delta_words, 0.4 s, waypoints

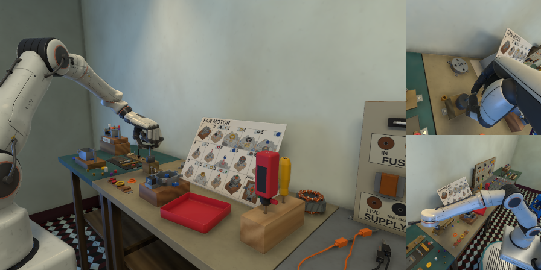R -251 259 1099, 9 100 0, 100 -9 -3, 0, tips 24 54 154, 26 78 156, 9 62 96, -14 57 86, -30 57 78. Base. Camera 366, 0 17 99, 100 1 0

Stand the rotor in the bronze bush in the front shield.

R up 14t501508497i501492496m500500494r499502494l500501496 B500500500
